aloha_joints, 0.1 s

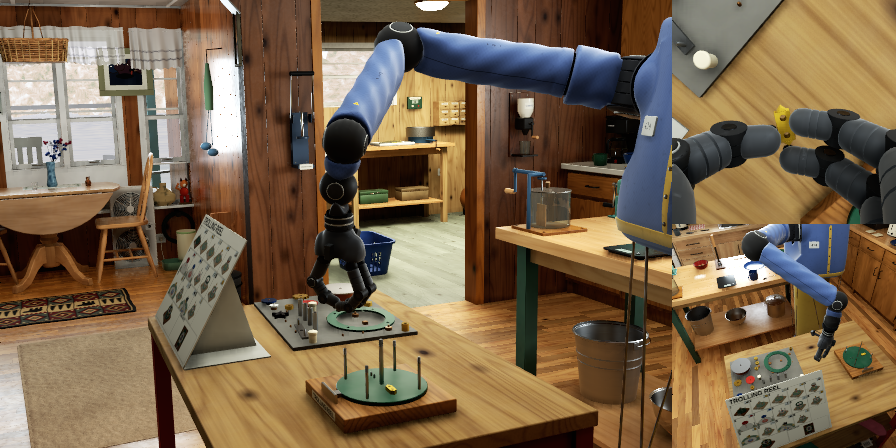R joints 104 20 -124 94 -68 9 20, 800 -128 959, -1 -13 -99, -77 63 -8, 2, tips 0 -14 159, 15 13 161, -15 8 159. Torso joints 797. Base. Camera 1013 1394 1396, -13 -98 -17, -99 14 -3
[1.822, 0.355, -2.165, 1.639, -1.187, 0.163, 0.356, 0.01, 0.000, -0.014, 0.159, 0.015, 0.013, 0.161, -0.015, 0.008, 0.159, 0.797, 0.000, 0.000, 0.000]

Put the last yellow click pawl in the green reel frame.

[1.838, 0.238, -2.170, 1.619, -1.195, 0.210, 0.188, 0.00, 0.000, -0.010, 0.157, 0.015, 0.008, 0.158, -0.015, 0.007, 0.159, 0.797, 0.000, 0.000, 0.000]
